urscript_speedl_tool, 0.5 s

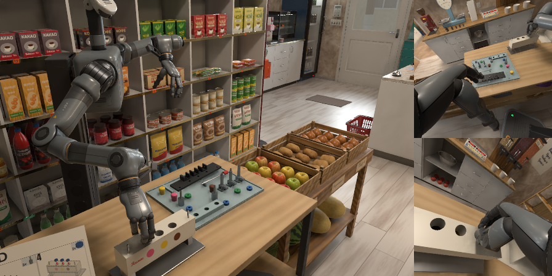R -177 624 753, 1 100 -2, 45 -2 -89, 15, tips 16 32 123, 25 63 125, 6 64 124, -14 43 57. L -195 396 1468, -34 92 -18, -80 -19 57, 96, tips 17 13 122, 29 -106 123, 6 -107 125, -18 -107 121. Base. Camera 1616, 0 40 92, 100 0 0

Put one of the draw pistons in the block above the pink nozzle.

speedl(in_tool([0.001, 0.000, -0.039, 0.00, 0.00, 0.00]), a=5) # right
rq_move(199) # right
set_thumb([-0.012, -0.076, 0.035]) # right
set_index([0.004, 0.044, 0.015]) # right
set_middle([0.000, 0.040, 0.017]) # right
set_ring([0.000, 0.000, 0.000]) # right
speedl(in_tool([0.000, 0.000, 0.000, 0.00, 0.00, 0.00]), a=5) # left
rq_move(0) # left
set_thumb([0.000, 0.000, 0.000]) # left
set_index([0.000, 0.000, 0.000]) # left
set_middle([0.000, 0.000, 0.000]) # left
set_ring([0.000, 0.000, 0.000]) # left
set_base([0.000, 0.000, 0.000])
